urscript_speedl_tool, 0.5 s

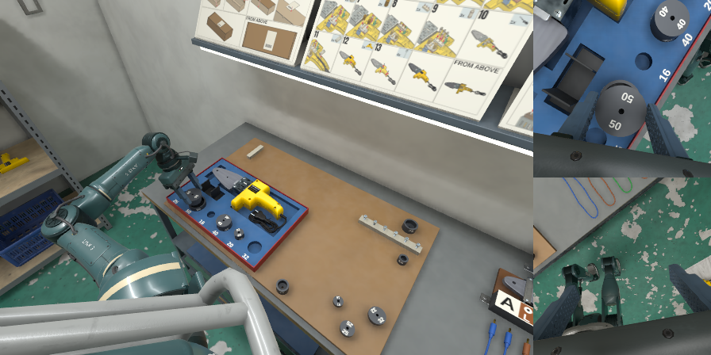R 319 402 -114, 0 100 0, 46 0 -89, 110. L -273 669 602, 32 94 -12, -35 0 -94, 58. Base. Camera 1561, -3 71 71, 100 4 0

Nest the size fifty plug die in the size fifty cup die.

speedl(in_tool([0.000, 0.000, 0.000, 0.00, 0.00, 0.00]), a=5) # right
rq_move(0) # right
speedl(in_tool([0.008, -0.002, 0.015, 0.00, 0.00, 0.00]), a=5) # left
rq_move(143) # left
set_base([0.000, 0.000, 0.000])
